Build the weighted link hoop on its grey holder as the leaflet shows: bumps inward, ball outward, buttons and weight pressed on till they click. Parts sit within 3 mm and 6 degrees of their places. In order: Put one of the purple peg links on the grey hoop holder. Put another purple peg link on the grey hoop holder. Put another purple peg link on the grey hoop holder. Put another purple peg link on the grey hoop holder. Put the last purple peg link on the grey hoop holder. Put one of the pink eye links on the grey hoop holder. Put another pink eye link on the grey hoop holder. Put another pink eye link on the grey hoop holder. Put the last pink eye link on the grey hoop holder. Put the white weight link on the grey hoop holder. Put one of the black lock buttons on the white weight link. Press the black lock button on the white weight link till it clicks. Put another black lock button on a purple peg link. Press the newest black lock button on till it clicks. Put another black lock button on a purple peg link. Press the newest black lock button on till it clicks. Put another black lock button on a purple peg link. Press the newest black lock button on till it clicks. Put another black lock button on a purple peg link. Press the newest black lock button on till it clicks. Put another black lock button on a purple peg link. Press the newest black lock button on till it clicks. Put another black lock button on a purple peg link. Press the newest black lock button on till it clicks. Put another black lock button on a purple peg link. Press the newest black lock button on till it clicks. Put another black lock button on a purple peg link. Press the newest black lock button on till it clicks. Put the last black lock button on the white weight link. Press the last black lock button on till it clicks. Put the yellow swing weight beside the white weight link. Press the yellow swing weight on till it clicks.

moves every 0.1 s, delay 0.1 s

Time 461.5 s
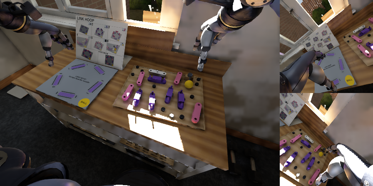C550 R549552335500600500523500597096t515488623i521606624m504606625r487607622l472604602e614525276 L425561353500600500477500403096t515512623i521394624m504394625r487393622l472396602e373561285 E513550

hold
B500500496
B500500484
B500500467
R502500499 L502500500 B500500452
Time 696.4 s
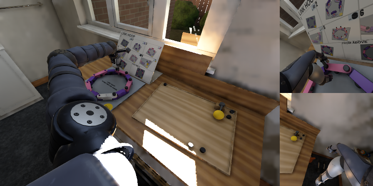C543 R607554272500600500583500556096t515488623i521606624m504606625r487607622l472604602e614527184 L464616442499600501493500400042t515481624i524425625m507425625r490460562l479462556e425550346 E556543

L534500455499533500500r500500502e480491484
L535501453499534499500r500500502l500500501
L537501452499534499500r500500502l501500502
L537501451499533499500r500500502
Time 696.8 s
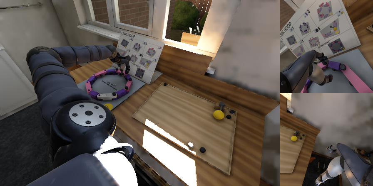C543 R607554272500600500583500556096t515488623i521606624m504606625r487607622l472604602e614527184 L479616422499600500447500415042t515482624i524424625m507425625r490460564l478462558e418547340 E556543

L538500450499533499500l500499501
L539500449499532500500
L539500449499531500500
L539500449499530499500
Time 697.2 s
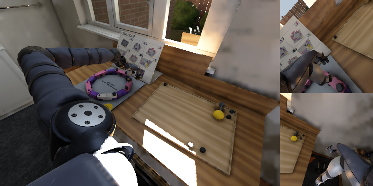C543 R607554272500600500583500555096t515488623i521606624m504606625r487607622l472604602e614527184 L494616401499600500414500449042t515482624i524424625m507425625r490460566l479461559e417546339 E556543

L539500450499529499500
L539500450500528500500
L539500449500526500500
L538500449499524500500
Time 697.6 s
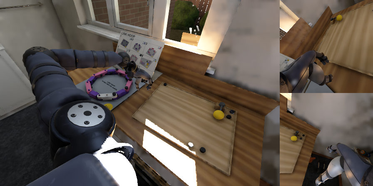C543 R607554272500600500583500555096t515488623i521606624m504606625r487607622l472604602e614527184 L511616380499600501401500488042t515482624i524424625m507425625r490460566l479461559e420548342 E556543

L538500450499523500500
L539500450499522500500
L538500450499521500500
L538500450499520500500
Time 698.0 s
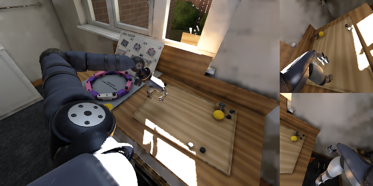C543 R607554272500600500583500555096t515488623i521606624m504606625r487607622l472604602e614527184 L525616361499600500402499518042t515482624i524424625m507425625r490460566l479461559e427552348 E556543

L538500450500519499500e535513520
L538500450500517499500
L538499450500516500500
L538500449499514500500
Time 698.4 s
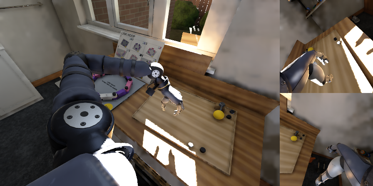C543 R607554272500600500583500555096t515488623i521606624m504606625r487607622l472604602e614527184 L541616340500600501410500544042t515482624i524424625m507425625r490460566l479461559e442557355 E556543

L538500450500513500500
L537500451500512500500
L537501451500511499500e557510504
L536509453500509499500e557511499
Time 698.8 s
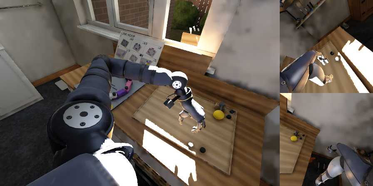C543 R607554272500600500583500555096t515488623i521606624m504606625r487607622l472604602e614527184 L557616318499600500421499561042t515482624i524424625m507425625r490460566l478461559e465564360 E556543

L532519458500508499500e551514495
L520524473
L508523488
L501514497
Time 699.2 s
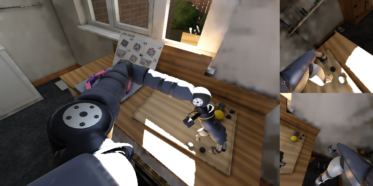C543 R607554272500600500583500555096t515488623i521606624m504606625r487607622l472604602e613527184 L569623301500600501429499570042t515482624i524424625m507425625r490460566l479461559e485569359 E556543

L499505500499501500500
hold
L500500500500500500500
L500500500
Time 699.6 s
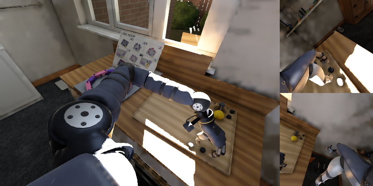C543 R607554272500600500583500556096t515488623i521606624m504606625r487607622l472604602e614527184 L570626300500600500429500571042t515482624i524424625m507425625r490460566l479461559e486571358 E556543

hold
hold
L500507501t500495500i500505500m500504500
L500514501
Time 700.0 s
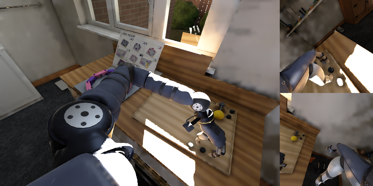C543 R607554272500600500583500555096t515488623i521606624m504606625r487607622l472604602e614527184 L570627300500600500429500570042t515481624i524425625m507425625r490460566l479461559e486571358 E556543

L500514500500500499500t500495500i500506500m500504500
L500509500t500496500i500506500m500504500
Lt500496500i500506500m500504500
Lt500496500i500506500m500504500
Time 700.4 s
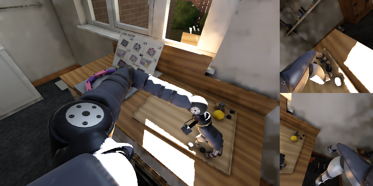C543 R607554272500600500583500555096t515488623i521606624m504606625r487607622l472604602e614527184 L570631301501600500429501570029t515476625i524433626m506431625r490460566l479461559e486573358 E556543

L500501500t500495500i500506500m500504500
Lt500495500i500506500m500504500
Lt500494500i500506500m500504501
Lt500494499i500506499m500504500
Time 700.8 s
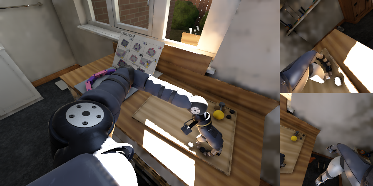C543 R607554272500600500583500555096t515488623i521606624m504606625r487607622l472604602e614527184 L570631301501600500429500570020t515472625i524440626m506436625r490460566l479461559e486573358 E556543

Lt500499499i499501499m500505500
Lm500506499
Lm500503500
Lt500493499i499504499m500500499
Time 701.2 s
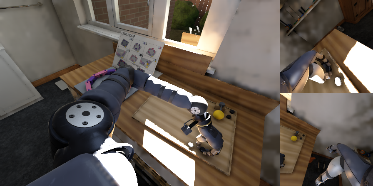C543 R607554272500600500583500556096t515488623i521606624m504606625r487607622l472604602e614527184 L570631301501600500429500570017t515472624i524440625m507441626r490460566l479461559e486574358 E556543

L499497500t501488498i499506499m500502499r500499498l500500498
L499492500t501485497i499507499m499504498r500500497l501500497
L500483500i499507498r500500497
L500478500t501489497i499508497m500506497r500500497l501499497
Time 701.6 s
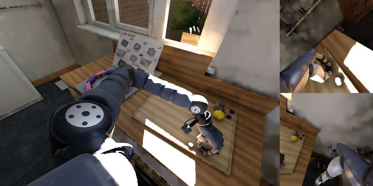C543 R607554272500600500583500556096t515488623i521606624m504606625r487607622l472604602e614527184 L570629301500600500429500570014t515469624i524441626m506439626r490460563l479461557e485573358 E556543

L500484500r500500497
Lr500500497l500500498
Lt501488497r500500497l500500498
hold
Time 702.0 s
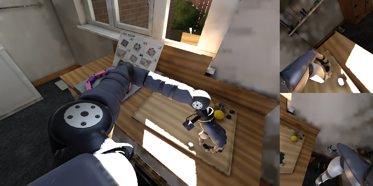C543 R607554272500600500583500555096t515488623i521606624m504606625r487607622l472604602e614527184 L570624301501600500429500570014t514470625i524442625m507440625r490460560l479460554e485571359 E556543

Lm499504498r500499498l500499498
hold
hold
L498489502500498500500r499499499l500499499
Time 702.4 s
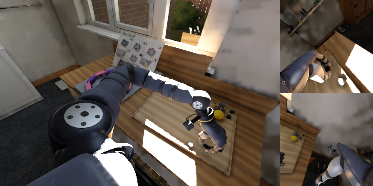C543 R607554272500600500583500556096t515488623i521606624m504606625r487607622l472604602e614527184 L570624301501600500429500570014t514470625i524442625m506440625r491459558l479459552e485571359 E556543

L493478508500495500500
L479477523500488500500
L465484538500481500500t502488497r500499499
L456492546500476500500e430481500
